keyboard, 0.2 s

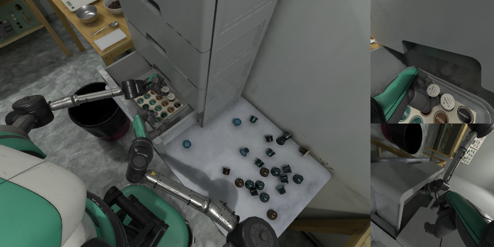R -101 615 316, 61 36 71, -78 14 61, 22, tips 15 21 124, 15 73 125, 7 43 74, -10 40 66, -22 39 60. L -115 790 551, 51 86 1, 1 0 -100, 13, tips 16 -28 124, 16 -68 125, 6 -45 62, -11 -43 56, -22 -42 51. Base. Camera 850, -2 90 43, 100 3 0

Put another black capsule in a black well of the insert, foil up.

R> d17 f4 s8 k2 e2 j4 L> f4 s1 thumb 0 7 1 index -1 -8 1
